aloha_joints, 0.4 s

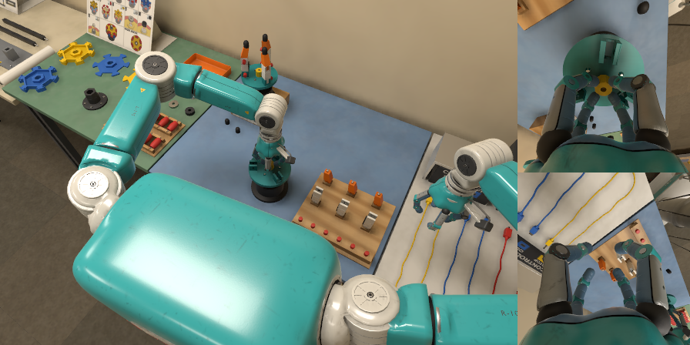R joints 79 95 -68 120 105 -88 -46, 370 -385 225, 0 1 -100, 0 100 1, 46, tips 0 -30 123, 29 0 123, 0 29 123, -29 0 123. L joints 96 35 -87 101 -84 78 -81, 416 58 134, 1 2 -100, -96 -27 -1, 23, tips 0 18 121, 18 0 122, 0 -18 121, -18 0 122. Torso joints 435. Base. Camera -127 -173 932, 51 25 -82, 42 -91 -2
[1.678, 0.609, -1.516, 1.755, -1.459, 1.353, -1.407, 0.18, 0.000, 0.018, 0.121, 0.018, 0.000, 0.122, 0.000, -0.018, 0.121, -0.018, 0.000, 0.122, 1.381, 1.655, -1.187, 2.100, 1.841, -1.533, -0.806, 0.36, 0.000, -0.030, 0.123, 0.029, 0.000, 0.123, 0.000, 0.029, 0.123, -0.029, 0.000, 0.123, 0.435, 0.000, 0.000, 0.000]

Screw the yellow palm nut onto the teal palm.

[1.710, 0.609, -1.553, 1.754, -1.432, 1.321, -0.508, 0.17, 0.000, 0.017, 0.121, 0.017, 0.000, 0.121, 0.000, -0.017, 0.121, -0.017, 0.000, 0.121, 1.381, 1.656, -1.186, 2.100, 1.842, -1.533, -0.807, 0.37, 0.000, -0.030, 0.123, 0.030, 0.000, 0.123, 0.000, 0.030, 0.123, -0.030, 0.000, 0.123, 0.434, 0.000, 0.000, -0.001]
